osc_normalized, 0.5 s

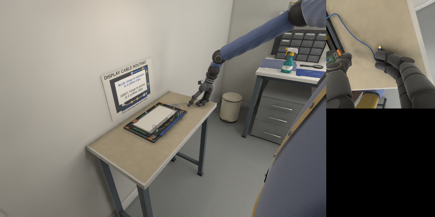R 745 -599 831, 19 27 -94, -27 -91 -32, 63, tips 0 -91 176, 15 -6 167, -15 -4 167. Base. Camera 164 330 1468, 61 -59 -52, -72 -70 -5

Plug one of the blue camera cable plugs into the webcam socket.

[0.005, -0.005, 0.094, 0.000, 0.000, 0.000, 0.07, 0.000, 0.000, 0.000, 0.000, 0.013, -0.009, 0.000, 0.000, 0.000, 0.000, 0.000, 0.000]
